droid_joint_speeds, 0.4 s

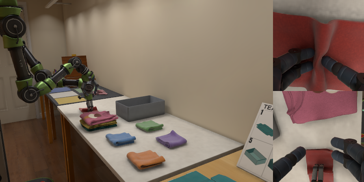R joints -12 0 123 -10 -78 -168, 514 -153 203, 11 0 -99, -99 4 -11, 39, tips 0 -29 145, 12 28 147, -12 28 147. L joints -26 24 61 -37 -101 -69, 556 57 19, 0 0 -100, 5 100 0, 10, tips 0 13 142, 12 -15 144, -12 -14 144. Torso joints 694. Base. Camera 57 -1664 538, 47 86 -21, 88 -48 -3

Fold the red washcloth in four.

[0.00, 0.00, 0.00, 0.00, 0.00, 0.00, 0.69, 0.000, 0.000, 0.000, 0.000, 0.000, 0.000, 0.000, 0.000, 0.000, 0.00, 0.00, 0.00, 0.00, 0.00, 0.00, 0.69, 0.000, 0.031, 0.007, 0.000, -0.029, 0.005, 0.000, -0.030, 0.005, 0.000, 0.000, 0.000, 0.000]
